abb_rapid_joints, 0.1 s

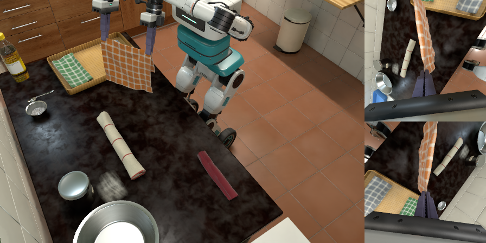R joints 116 41 -86 95 -81 91 -55, 527 -167 1071, 35 13 -93, 87 33 37, 2. L joints 127 17 -92 98 104 -98 10, 444 54 1073, 35 13 -93, -87 -33 -37, 2. Torso joints 276. Base. Camera 1085 949 1897, -44 -47 -77, -73 68 0
T_ROB_R: MoveAbsJ [115.8,41.3,-86.1,94.9,-81.0,90.7,-55.0], vmax, fine, tool0;
T_ROB_R: g_MoveTo 2.5;
T_ROB_L: MoveAbsJ [126.8,16.9,-92.1,97.6,104.4,-98.2,9.8], vmax, fine, tool0;
T_ROB_L: g_MoveTo 2.4;
Set_torso [275.9];
Set_base [0.0,0.0,0.0];

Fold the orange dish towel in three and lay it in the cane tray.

T_ROB_R: MoveAbsJ [115.8,41.4,-86.1,95.0,-81.0,90.8,-54.9], vmax, fine, tool0;
T_ROB_R: g_MoveTo 1.0;
T_ROB_L: MoveAbsJ [126.8,16.8,-92.1,97.7,104.3,-98.2,9.8], vmax, fine, tool0;
T_ROB_L: g_MoveTo 1.4;
Set_base [0.0,0.0,-6.4];
